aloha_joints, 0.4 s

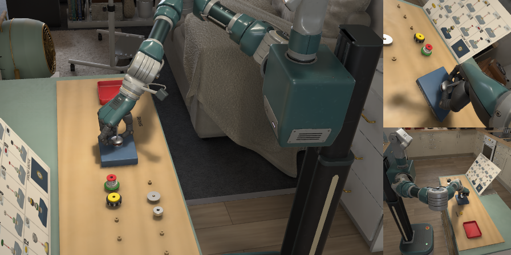R joints 111 45 -121 117 -113 41 -130, 514 -54 50, 0 0 -100, 82 58 0, 17, tips 17 24 106, 18 68 107, 6 44 71, -10 40 64, -21 39 57. Torso joints 635. Base. Camera 504 1054 894, -14 -80 -58, -99 13 7
[1.944, 0.780, -2.120, 2.048, -1.976, 0.711, -2.270, 0.18, 0.017, 0.024, 0.106, 0.018, 0.068, 0.107, 0.006, 0.044, 0.071, -0.010, 0.040, 0.064, -0.021, 0.039, 0.057, 0.635, 0.000, 0.000, 0.000]

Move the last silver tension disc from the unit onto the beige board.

[1.984, 0.786, -2.104, 2.053, -1.910, 0.732, -2.307, 0.13, 0.016, 0.025, 0.105, 0.017, 0.064, 0.106, 0.006, 0.044, 0.067, -0.009, 0.041, 0.060, -0.021, 0.040, 0.054, 0.635, 0.000, 0.000, 0.000]
